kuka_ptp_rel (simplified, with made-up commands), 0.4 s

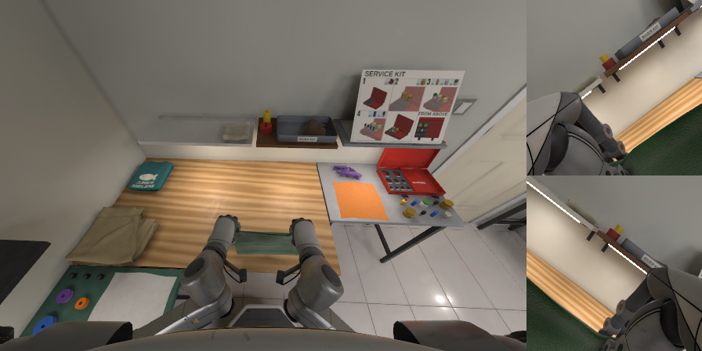R joints -14 21 -55 133 -48 -69 55, 394 -110 257, 42 0 -91, 91 0 42, 0, tips 16 38 135, 26 54 136, 4 55 136, -11 51 131. L joints -6 29 -60 133 -43 -70 60, 404 99 257, 42 -5 -91, -90 10 -42, 1, tips 16 -38 135, 26 -55 136, 6 -55 137, -11 -51 131. Torso joints 931. Base. Head 0 48. Camera 131 0 848, 67 0 -74, 0 -100 0

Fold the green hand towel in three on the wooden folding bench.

R: GRIP(0.0)
L: GRIP(0.0)
